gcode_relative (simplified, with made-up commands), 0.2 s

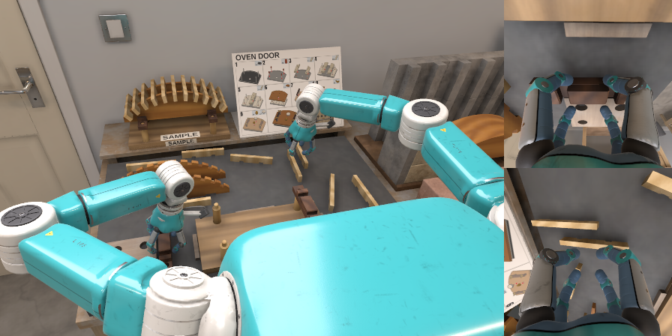R 637 -124 902, 25 -2 -97, -64 75 -18, 37, tips 0 -25 123, 25 0 123, 0 25 123, -25 0 123. L 398 324 838, 0 24 -97, -70 -69 -17, 61, tips 0 37 123, 37 0 123, 0 -37 123, -37 0 123. Base. Camera -180 244 1551, 74 -19 -64, -23 -97 3

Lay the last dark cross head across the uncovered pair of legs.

T1 G91 G1 X0.0 Y0.0 Z0.0 A0.0 B0.0 C0.0 S37.0
T2 G91 G1 X0.1 Y0.0 Z-5.7 A0.0 B0.0 C0.0 S52.4
T2 M100 (thumb) 0.0 -2.4 0.0
T2 M100 (index) -2.0 0.0 0.0
T2 M100 (middle) 0.0 2.0 0.0
T2 M100 (ring) 2.3 0.0 0.1
